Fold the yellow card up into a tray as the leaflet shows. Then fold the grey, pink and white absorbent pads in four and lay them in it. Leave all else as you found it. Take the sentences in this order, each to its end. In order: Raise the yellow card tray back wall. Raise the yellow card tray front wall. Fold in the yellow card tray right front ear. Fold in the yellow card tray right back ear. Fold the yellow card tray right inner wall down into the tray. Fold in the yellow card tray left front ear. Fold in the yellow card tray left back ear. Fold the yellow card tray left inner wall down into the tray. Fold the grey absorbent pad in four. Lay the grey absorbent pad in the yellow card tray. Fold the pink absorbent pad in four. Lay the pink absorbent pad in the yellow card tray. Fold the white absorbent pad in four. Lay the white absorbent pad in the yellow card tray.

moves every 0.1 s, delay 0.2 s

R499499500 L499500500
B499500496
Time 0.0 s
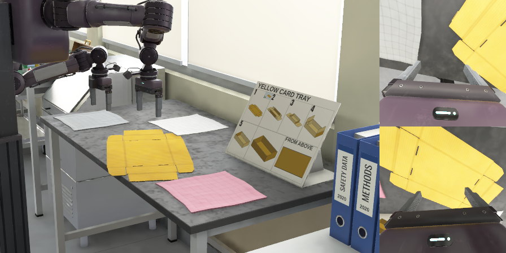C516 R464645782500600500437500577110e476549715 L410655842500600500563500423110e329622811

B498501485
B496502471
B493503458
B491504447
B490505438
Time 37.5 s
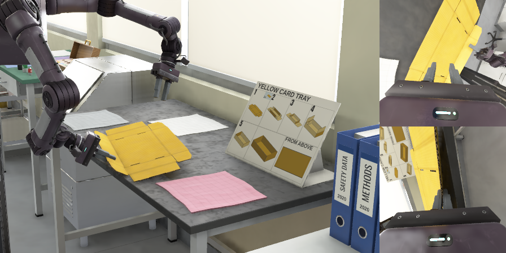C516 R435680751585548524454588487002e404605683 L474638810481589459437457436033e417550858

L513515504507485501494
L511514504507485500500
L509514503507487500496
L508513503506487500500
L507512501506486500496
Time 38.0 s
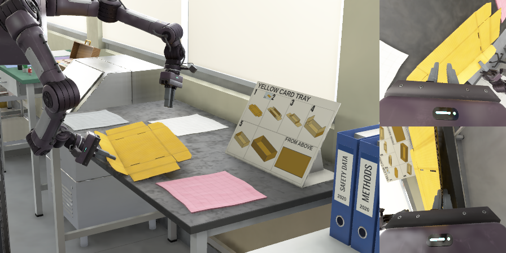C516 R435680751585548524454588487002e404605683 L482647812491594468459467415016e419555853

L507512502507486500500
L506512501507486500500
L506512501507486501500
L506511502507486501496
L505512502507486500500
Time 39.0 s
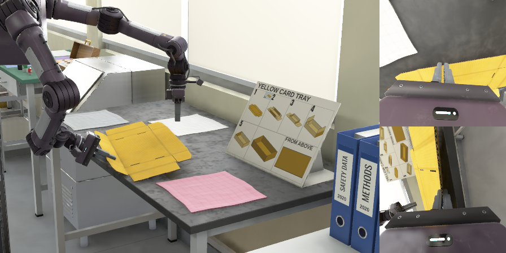C516 R435680751585548524454588487002e404605683 L490662814499600491511491401000e422564835

L500511502504492500500e496513470
L499512501503495500500e495513478
L497512500502497499500e495513486
L495514500501497499500
L493517501501497500500
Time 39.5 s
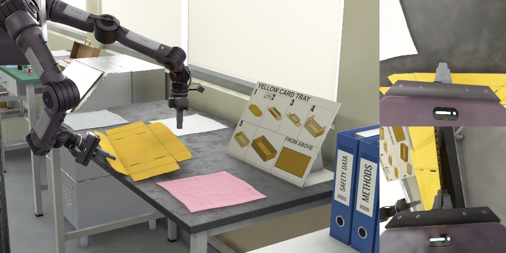C516 R435680751585548524454588487002e404605683 L492669815500600498525498403000e421571819

L493516500501498500500
L492512500501499500500
L492508500
L492505500e500501503
L492502500e503496507
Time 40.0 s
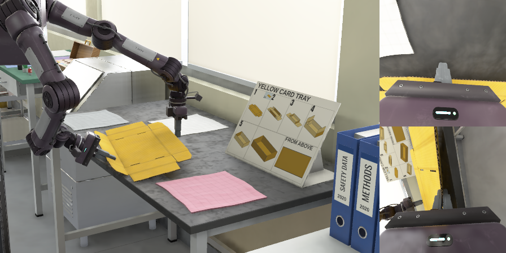C516 R435680751585548524454588487002e404605683 L490678814499600500529500404000e418576817

L491499500e503495510
L491499499
L491498499500499500500
L491497498e502496511
L490497498e501498512
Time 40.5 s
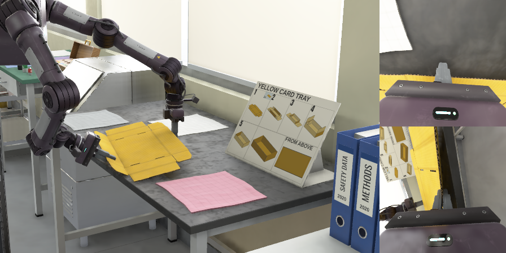C516 R435680751585548524454588487002e404605683 L487679814500600500529500404000e419575821

L489497497e501498513
L489497496
L490498495
L490499495
L490499494499501501500
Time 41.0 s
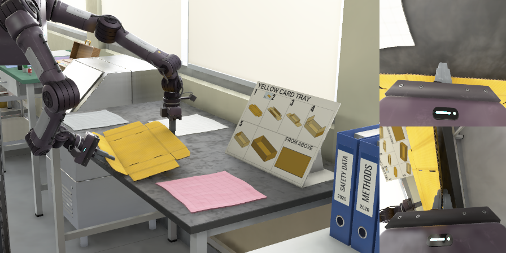C516 R434680751584548525454588486003e404604682 L485677814501600501530500405000e421572830

hold
hold
hold
hold
Le497509495
Le495514495
